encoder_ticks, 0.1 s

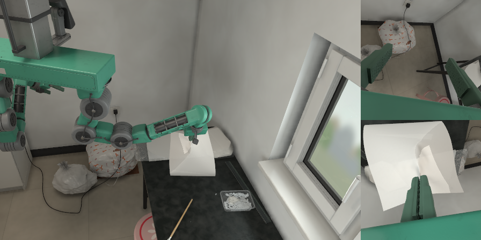R joints 76 -23 88 51 130 163 17, 192 -639 301, 33 15 -93, -42 91 0, 1. L joints 20 -21 21 124 67 -107 -152, 452 264 283, 66 -34 -67, -7 -92 39, 104. Torso joints 346. Base. Camera -948 -721 1264, 80 10 -59, 18 -98 8
2909,1788,3050,2625,3527,3907,2236,1,2280,1808,2292,3457,2809,833,320,104,346,0,0,2048

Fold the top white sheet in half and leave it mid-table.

2889,1787,3049,2617,3507,3885,2221,0,2280,1808,2292,3457,2809,833,320,104,346,0,0,2048
